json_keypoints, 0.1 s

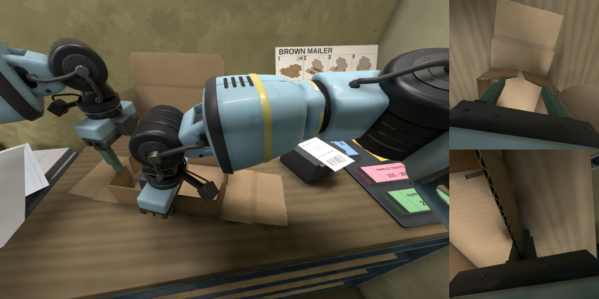R 433 121 16, 5 19 -98, -99 17 -1, 3. L 543 233 83, 5 0 -100, 98 -21 4, 74. Base. Head -1 40. Camera 233 -3 353, 77 -1 -64, -2 -100 0
{"right": {"points": [427.3, 98.5, 134.0, 444.1, 119.4, 16.4, 421.8, 123.2, 16.1]}, "left": {"points": [537.2, 232.8, 203.0, 588.4, 223.2, 85.1, 496.7, 242.6, 81.0]}, "base": [0.0, 0.0, 0.000], "head": [-0.017, 0.695]}

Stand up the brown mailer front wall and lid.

{"right": {"points": [431.4, 99.1, 120.2, 444.9, 119.4, 2.3, 425.1, 122.6, 2.3]}, "left": {"points": [539.3, 233.7, 187.4, 587.2, 224.0, 67.7, 493.1, 244.0, 67.1]}, "base": [-0.1, -0.1, 0.000], "head": [-0.018, 0.693]}
